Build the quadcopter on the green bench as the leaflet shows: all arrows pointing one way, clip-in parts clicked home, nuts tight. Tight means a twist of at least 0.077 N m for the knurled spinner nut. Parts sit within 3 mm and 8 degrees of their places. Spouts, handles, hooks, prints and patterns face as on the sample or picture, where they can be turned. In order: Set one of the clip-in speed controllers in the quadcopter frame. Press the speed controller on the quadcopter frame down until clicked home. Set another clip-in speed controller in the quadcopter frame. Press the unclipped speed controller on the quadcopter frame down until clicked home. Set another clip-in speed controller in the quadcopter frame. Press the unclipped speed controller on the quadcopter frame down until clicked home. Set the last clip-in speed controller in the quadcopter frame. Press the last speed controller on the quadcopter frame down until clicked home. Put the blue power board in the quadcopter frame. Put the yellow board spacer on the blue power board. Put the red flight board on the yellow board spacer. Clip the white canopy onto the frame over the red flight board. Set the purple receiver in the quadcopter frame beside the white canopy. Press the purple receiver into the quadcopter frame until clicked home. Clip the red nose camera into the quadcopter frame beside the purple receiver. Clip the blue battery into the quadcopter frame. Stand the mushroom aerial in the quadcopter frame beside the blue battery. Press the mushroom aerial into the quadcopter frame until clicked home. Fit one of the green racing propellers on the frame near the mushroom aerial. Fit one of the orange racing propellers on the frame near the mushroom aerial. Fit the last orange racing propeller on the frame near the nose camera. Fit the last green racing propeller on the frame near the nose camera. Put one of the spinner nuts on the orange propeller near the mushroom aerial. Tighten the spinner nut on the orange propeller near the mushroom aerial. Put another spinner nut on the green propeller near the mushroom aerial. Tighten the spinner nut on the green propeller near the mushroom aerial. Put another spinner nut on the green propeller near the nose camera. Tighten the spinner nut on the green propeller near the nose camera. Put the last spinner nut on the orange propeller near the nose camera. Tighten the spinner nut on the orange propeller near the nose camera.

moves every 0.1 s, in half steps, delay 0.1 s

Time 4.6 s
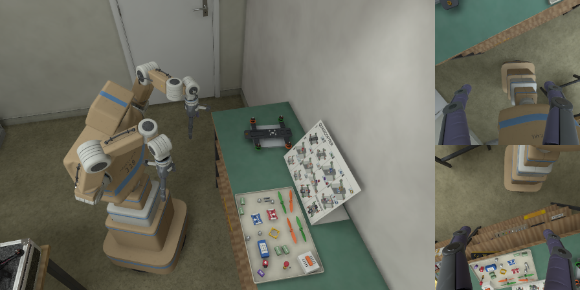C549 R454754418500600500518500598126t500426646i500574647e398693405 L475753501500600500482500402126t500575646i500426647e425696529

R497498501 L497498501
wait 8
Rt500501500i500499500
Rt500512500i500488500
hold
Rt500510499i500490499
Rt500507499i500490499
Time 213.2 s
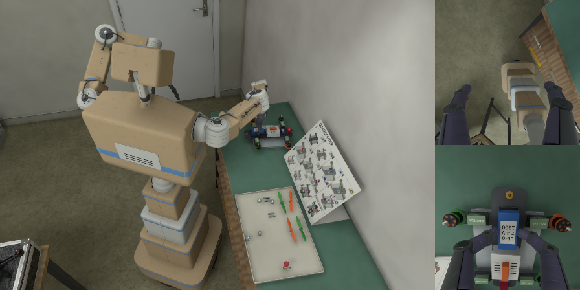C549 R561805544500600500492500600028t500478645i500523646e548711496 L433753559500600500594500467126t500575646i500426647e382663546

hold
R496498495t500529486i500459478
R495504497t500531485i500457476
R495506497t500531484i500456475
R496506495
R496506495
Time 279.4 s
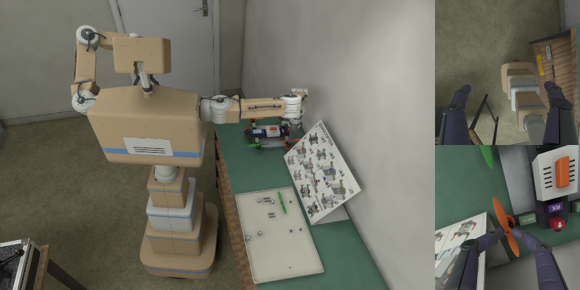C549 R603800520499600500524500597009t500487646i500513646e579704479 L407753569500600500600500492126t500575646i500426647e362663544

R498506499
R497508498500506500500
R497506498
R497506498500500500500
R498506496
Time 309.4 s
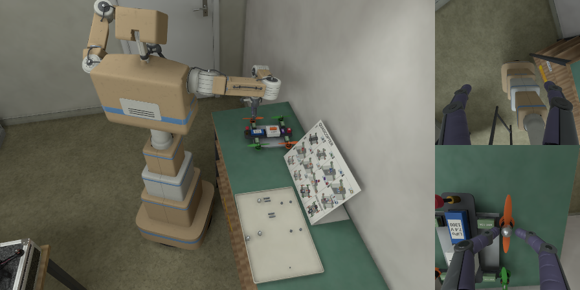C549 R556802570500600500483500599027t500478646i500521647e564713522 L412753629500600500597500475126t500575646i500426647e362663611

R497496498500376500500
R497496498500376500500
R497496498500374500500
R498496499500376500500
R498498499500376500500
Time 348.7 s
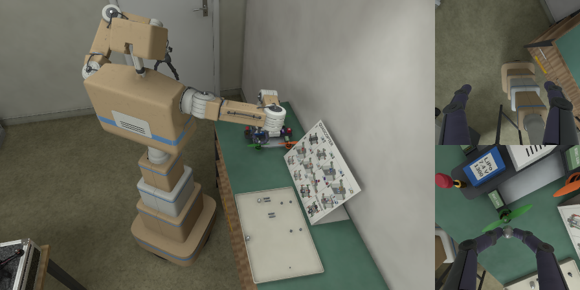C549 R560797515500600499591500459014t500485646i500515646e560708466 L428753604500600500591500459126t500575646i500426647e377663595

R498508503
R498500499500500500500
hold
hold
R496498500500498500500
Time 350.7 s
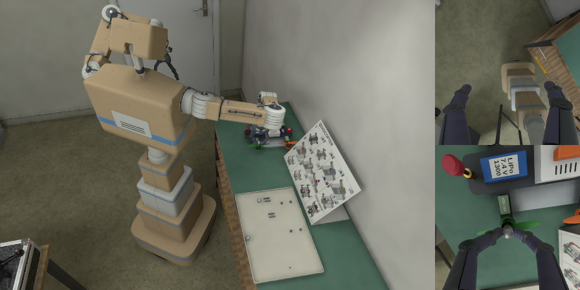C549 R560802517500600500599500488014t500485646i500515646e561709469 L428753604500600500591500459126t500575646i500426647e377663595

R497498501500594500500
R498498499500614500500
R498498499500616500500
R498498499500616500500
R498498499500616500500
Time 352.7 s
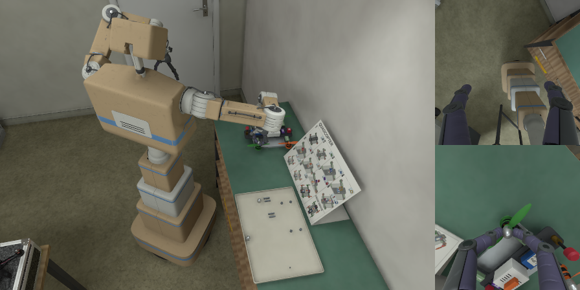C549 R560803517500600500437500578014t500485646i500515646e560711469 L428753604500600500591500459126t500575646i500426647e377663595

R496498500500616500500
R496498500501618498500
R496498500501616498500
R497498501500618500500
R497498501500616500500e501496505
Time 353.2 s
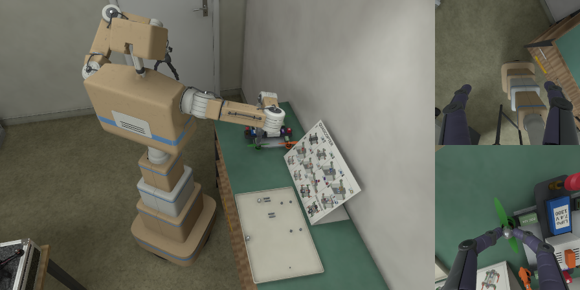C549 R560803517500600500538500593014t500485645i500515646e560712468 L428753604500600500591500459126t500575646i500426647e377663595

R497498501501620498500
R497498501501608498500
R497496501500568500500
R497492501500526500500
hold
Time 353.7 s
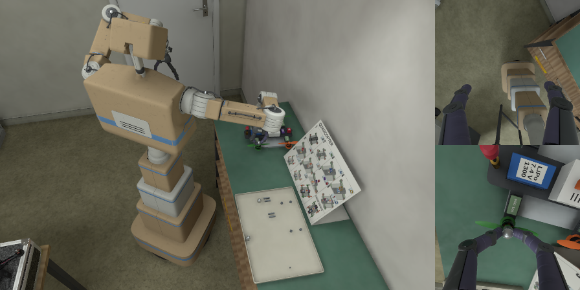C549 R560803517500600499596500527014t500485645i500515646e560712469 L428753604500600500591500459126t500575646i500426647e377663596

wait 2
R497496501t500504498i500494498
R497498501t500499500i500499500
R498496499502490501500t500498500i500502500
R498494499502472501500t500496500i500504500
R499494497500434500500
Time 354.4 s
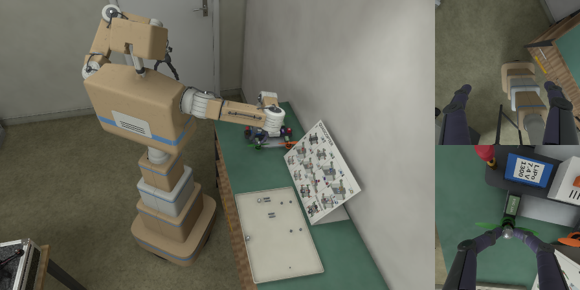C549 R560802517500600500596500527017t500483646i500517646e560712469 L428753604500600500591500459126t500575646i500426647e377663596

R497494498500398500500t500497500i500502500
R497496498500380500500t500498500i500502500
R497496498500374500500
R498498499500374500500t500499500
R498498499500374500500
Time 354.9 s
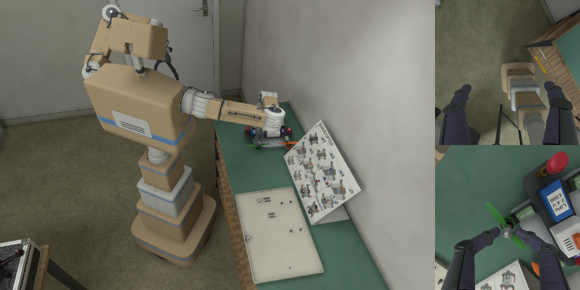C549 R560802517500600500543500590025t500479646i500520646e560712469 L428753604500600500591500459126t500575646i500426647e377663595

R497496498500376500500
R497496498500376500500
R497496498500376500500
R498496499500376500500
R498496499500378500500
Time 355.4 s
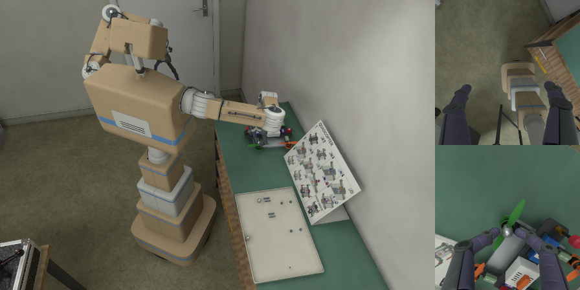C549 R560802517500600500437500577026t500478646i500521646e560712469 L428753604500600500591500459126t500575646i500426647e377663595

R496498500500378500500e501496505
R496498500501378498500
R498496499501376498500
R497496498500376500500
R497496498500378500500
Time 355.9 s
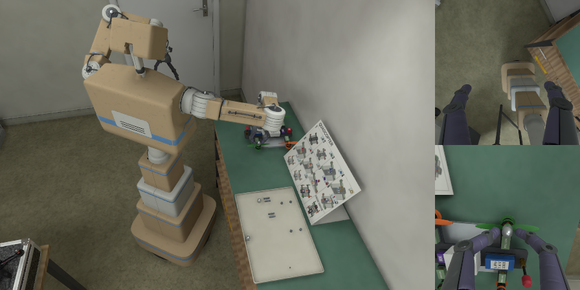C549 R560802517500600500403500477026t500478646i500521646e560711469 L428753604500600500591500459126t500575646i500426647e377663595

R498496499500378500500
R498496499500376500500
R498498499500378500500
R497498498500376500500
R497498498500376500500e502494508
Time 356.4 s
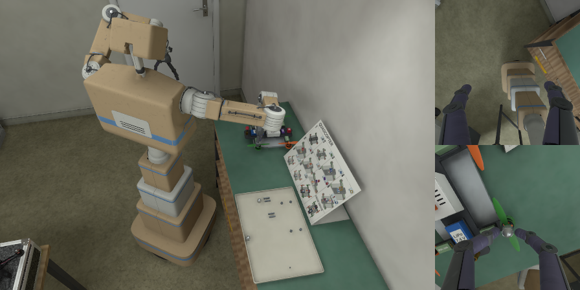C549 R560802517500600500477500403026t500478646i500521646e560711469 L428753604500600500591500459126t500575646i500426647e377663595

R496498500500376500500
R497498501501374498500
R497498498500374500500t500504500i500496500
R499498497500376500500
R498498499500384500500t500504500
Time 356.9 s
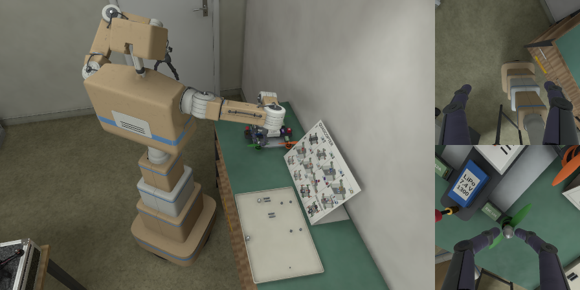C549 R560803517500600500577500436024t500479646i500520646e561710469 L428753604500600500591500459126t500575646i500426647e377663595

R497498498500426500500t500504500i500496500
R497496498500470500500t500502500
R497496498500494500500t500502499i500497499
Rt500507497i500489496
R498496499500508500500t500512495i500483493
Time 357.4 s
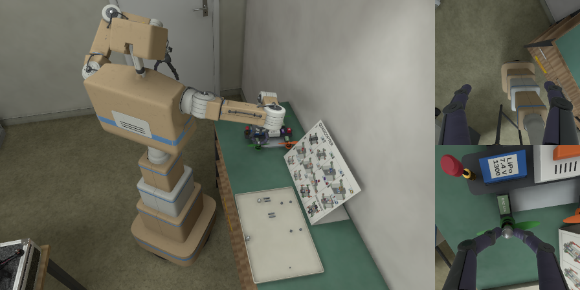C549 R560803517500600500599500487018t500483646i500517647e561710469 L428753604500600500591500459126t500575646i500426647e377663595

R498496499500548500500i500482492
R497496498500590500500t500512495i500482492
R497496498501612498500t500512495i500483493
R497496498501616498500
R496496500500616500500
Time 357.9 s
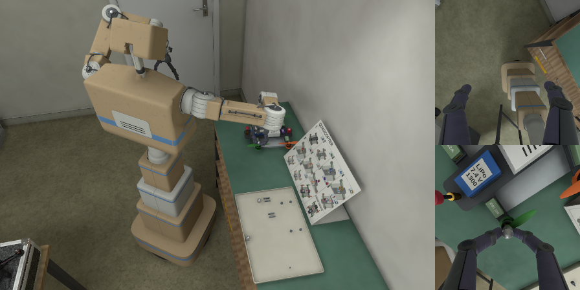C549 R560803517500600500579500439014t500484645i500515646e560710469 L428753604500600500591500459126t500575646i500426647e377663595

R496496500500620500500
R496496500500618500500e501498503
R496496500500618500500
R497496501500616500500
R496496500500618500500
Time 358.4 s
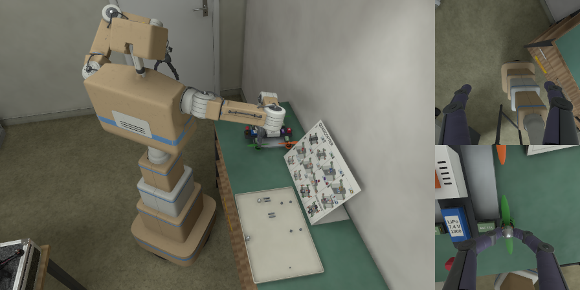C549 R560803517500600500485500401014t500485645i500515646e560710469 L428753604500600500591500459126t500575646i500426647e377663595

R496494500501618498500
R497494501501618498500
R497496501500618500500
R497496501500616500500
R497494501500616500500
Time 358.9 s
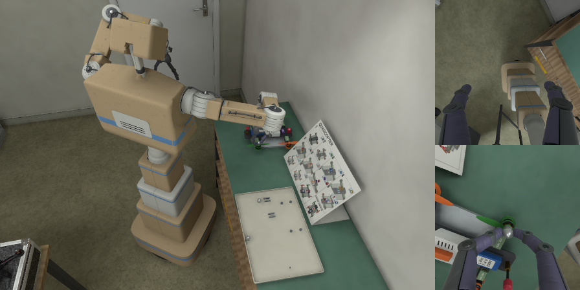C549 R560803517500600500407500464014t500485645i500515646e560711469 L428753604500600500591500459126t500575646i500426647e377663595

R497496501500618500500
R497496501500616500500e501496505
R497494501501618498500
R498494499501618498500
R498496499500618500500
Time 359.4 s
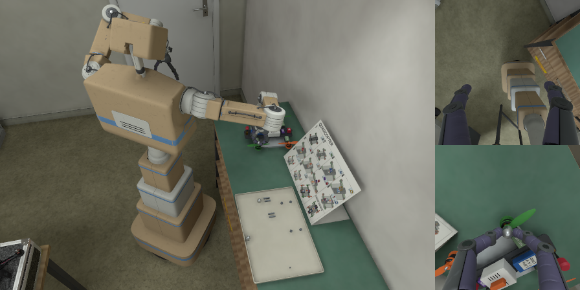C549 R560803517500600500423500563014t500484645i500515646e560711469 L428753604500600500591500459126t500575646i500426647e377663596

R498496499500618500500
R497494501500618500500
R498494499501618498500
R498496499501616498500
R498496499500616500500
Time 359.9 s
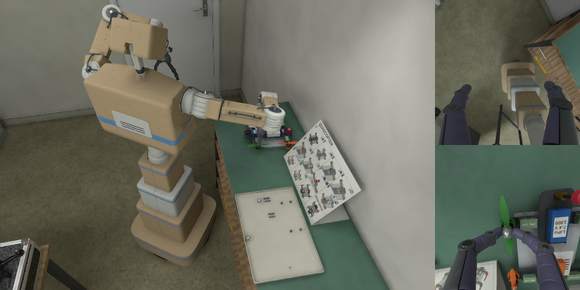C549 R560803517500600500518500598014t500484645i500515646e560712469 L428753604500600500591500459126t500575646i500426647e377663595

R498494499500618500500
R498494499501616498500
R497496498501612498500t500509497i500487495
R497494498500576500500t500503499i500495499
R497494498500532500500t500499500i500501500
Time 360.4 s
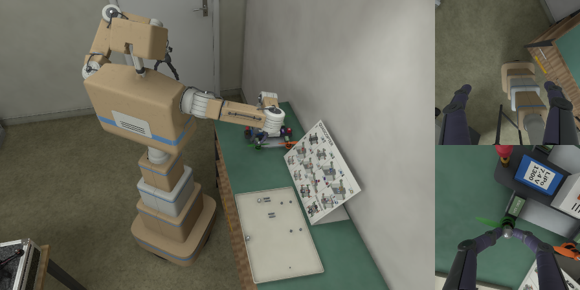C549 R560803517500600500594500534014t500484645i500515646e560713468 L428753604500600500591500459126t500575646i500426647e377663595

R497494498500500500500t500497500i500503500
R497492498500476500500t500497499i500503499
R498494499500438500500t500498500e502490504
R498496499500402500500
R497496501500388500500t500498501i500502501
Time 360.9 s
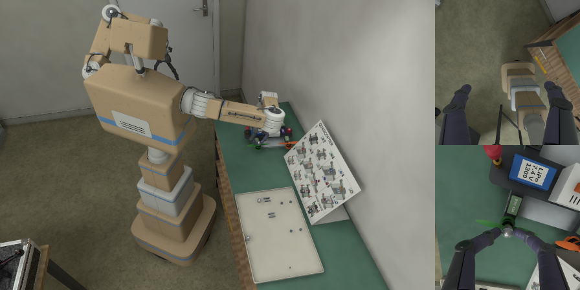C549 R560802517500600500591500540021t500481645i500519646e560712468 L428753604500600500591500459126t500575646i500426647e377663595

R496496500500386500500i500502501
R497496498500386500500
R497498498500384500500t500499500
R497498498500386500500i500501500
R497496498500382500500
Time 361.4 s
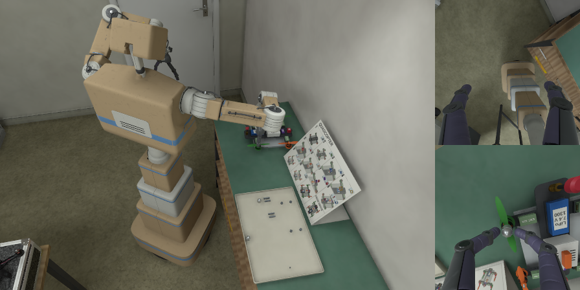C549 R560802517500600500513500599025t500479646i500520646e560712469 L428753604500600500591500459126t500575646i500426647e377663595

R497496498500384500500
R498496499500382500500
R498498499500382500500
R496498500500382500500
R496496500500386500500
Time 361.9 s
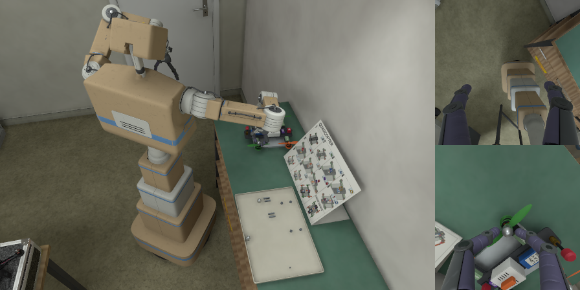C549 R560802517500600500420500560026t500478646i500521646e560711468 L428753604500600500591500459126t500575646i500426647e377663595

R497496498500382500500
R498496499501382498500
R498496499501382498500e501494505
R497496498500386500500
R498496499500386500500
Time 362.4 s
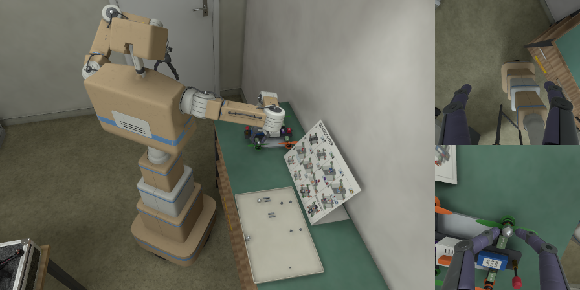C549 R560802517500600500408500460026t500478646i500521646e560711469 L428753604500600500591500459126t500575646i500426647e377663595

R498498499500384500500
R498496499501384498500
R497496498501382498500
R497498498500386500500
R496498500500384500500
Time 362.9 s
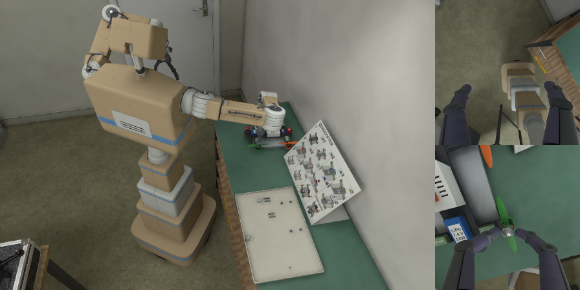C549 R560802517500600500489500401026t500478646i500521646e560710469 L428753604500600500591500459126t500575646i500426647e377663595

R497498501500386500500
R498498499500386500500
R498498499500384500500t500505500i500495500
R497498498500384500500e501494505
R497498498500392500500t500505500
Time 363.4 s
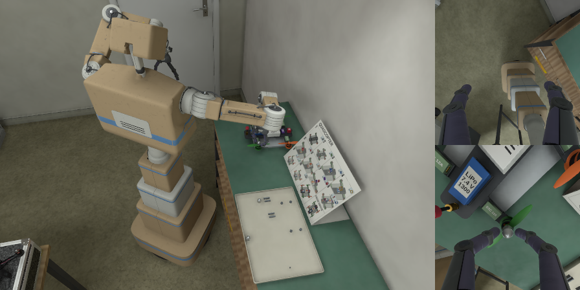C549 R560803517500600500580500440024t500479646i500520646e560711469 L428753604500600500591500459126t500575646i500426647e377663595

R498496499500430500500t500505500i500495500
R498496499500472500500t500503499i500496499
Rt500507497i500489496
Rt500512494i500483492
R497496498500508500500t500513494i500482492
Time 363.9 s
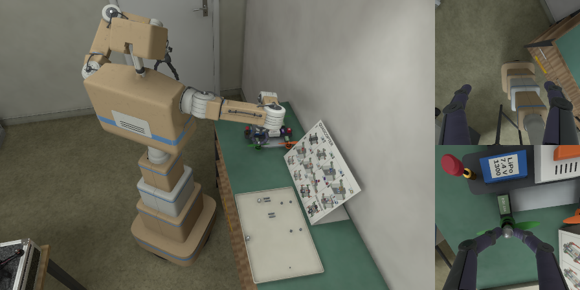C549 R560803517500600500599500488015t500484646i500516647e561710469 L428753604500600500591500459126t500575646i500426647e377663596

R497496498500546500500t500514494i500482492
R497496498501590498500t500513495
R497496498501612498500
R497496498500618500500
R497496498500618500500
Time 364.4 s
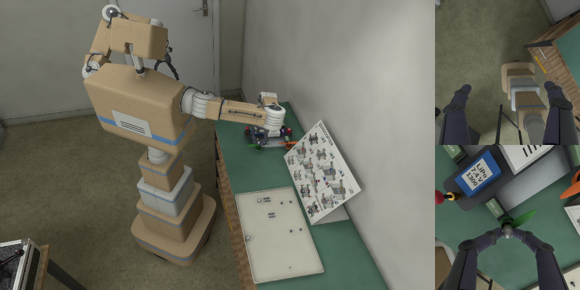C549 R560803517500600500579500439013t500485646i500515646e560710469 L428753604500600500591500459126t500575646i500426647e377663596

R496496500500618500500
R496496500500616500500
R497496498500616500500
R497496498500618500500
R496496500500616500500
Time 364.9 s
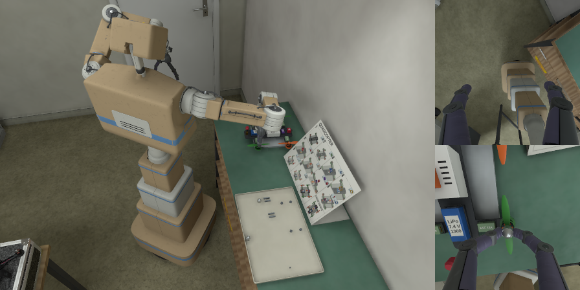C549 R560803517500600500486500401013t500485646i500515646e560711469 L428753604500600500591500459126t500575646i500426647e377663596

R496496500500616500500e501498505
R497496501500618500500
R497494501500618500500
R496494500500618500500
R496496500500616500500
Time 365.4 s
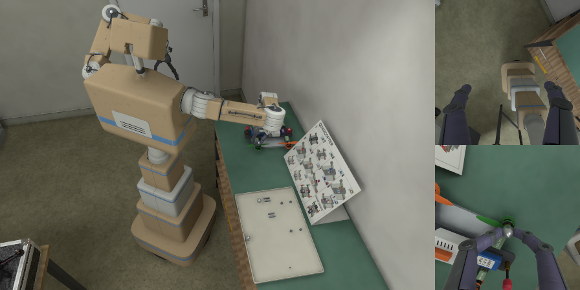C549 R560803517500600500407500464013t500485646i500515646e560711469 L428753604500600500591500459126t500575646i500426647e377663595

R497496501500618500500
R497496501500618500500
R497494501500618500500
R497496501500620500500
R497496501500618500500
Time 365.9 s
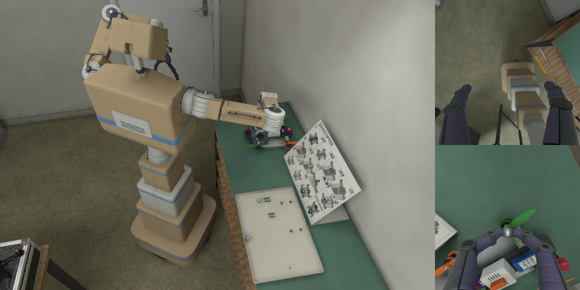C549 R560803517500600500422500563014t500485646i500515646e560712468 L428753604500600500591500459126t500575646i500426647e377663595

R498494499500616500500
R498494499501616498500e501496505
R498496499499618497500
R498494499500616500500
R498494499500620500500
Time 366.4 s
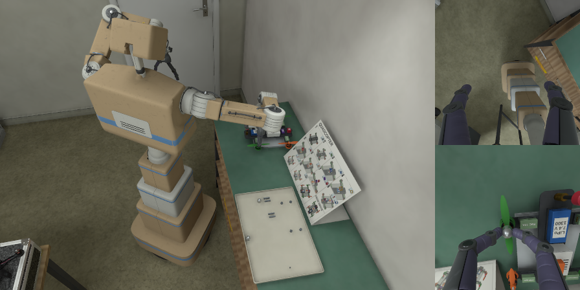C549 R560803517500600500516500599014t500485646i500515646e560712469 L428753604500600500591500459126t500575646i500426647e377663595

R498496499500616500500
R498496499501618498500
R498494499501612498500t500510496i500487495
R498494499500574500500t500503499i500495499
R498494499500534500500t500499500i500501500
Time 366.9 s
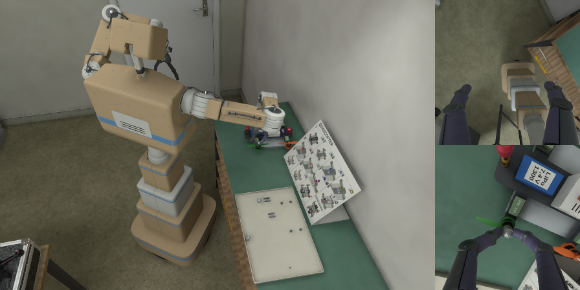C549 R560803517500600500594500535014t500484646i500515646e560713469 L428753604500600500591500459126t500575646i500426647e377663595

R497494498500498500500t500497500i500503500
R497492498500474500500t500496500i500504500
R497492498500438500500
R497496498500406500500i500503500
R497498498500388500500t500499500
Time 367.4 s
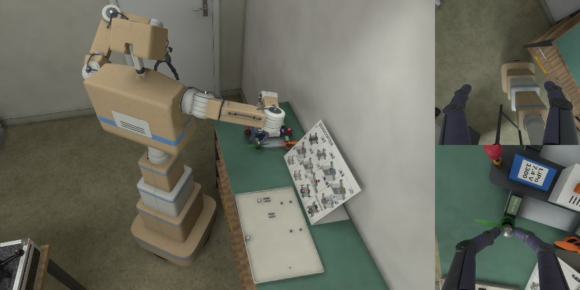C549 R560802517500600500591500541023t500480646i500519646e560712468 L428753604500600500591500459126t500575646i500426647e377663595

R497498498500384500500
R497496498500384500500i500501500
R496496500500384500500e501494505
R497496501500386500500
R498496499500384500500
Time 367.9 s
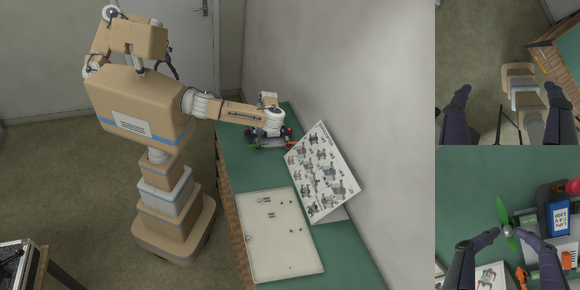C549 R560802517500600500512500599025t500479646i500521646e560712468 L428753604500600500591500459126t500575646i500426647e377663595

R497498498500384500500
R497496498500382500500
R497496498500384500500
R498496499500386500500
R498498499500386500500
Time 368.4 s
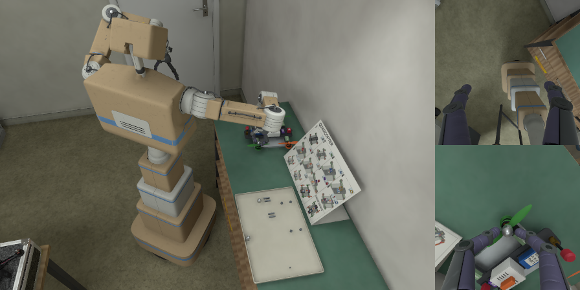C549 R560802517500600500420500559026t500479646i500521646e560711468 L428753604500600500591500459126t500575646i500426647e377663595

R496498500500384500500
R496496500500384500500
R497496498501384498500
R498496499501384498500
R498496499500384500500e502494508
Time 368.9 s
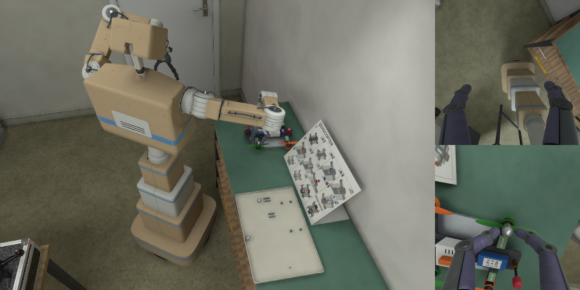C549 R560802517500600500408500461026t500479646i500521646e560711468 L428753604500600500591500459126t500575646i500426647e377663595

R498496499500382500500
R498496499500384500500
R497498498500386500500
R497498498500384500500
R497498498500382500500
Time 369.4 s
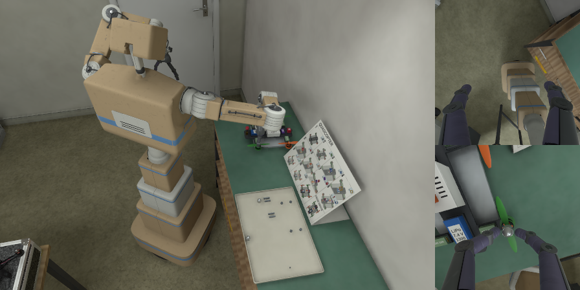C549 R560802517500600500487500401026t500479646i500521646e560710469 L428753604500600500591500459126t500575646i500426647e377663595

R497498498500384500500
R497498501500386500500
R497498501500382500500t500506500i500496500
R498498499500382500500
R497498498502390501500t500506500i500495500
